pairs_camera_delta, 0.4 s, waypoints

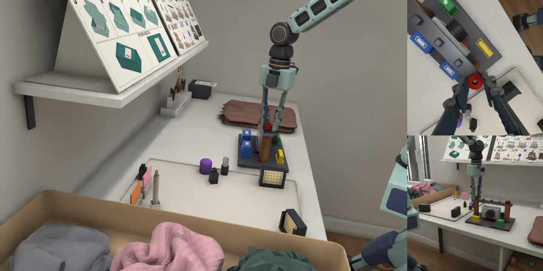R 214 -42 1119, -8 92 39, 84 28 -47, 28. Base. Camera 530, 9 -92 -38

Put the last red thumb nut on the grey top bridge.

position x=+0 y=-1 z=+0 rotation rx=-4.3 ry=+47.3 rz=+20.7 grip=-9 | base forward=+0 left=+0 turn_left=+0.0
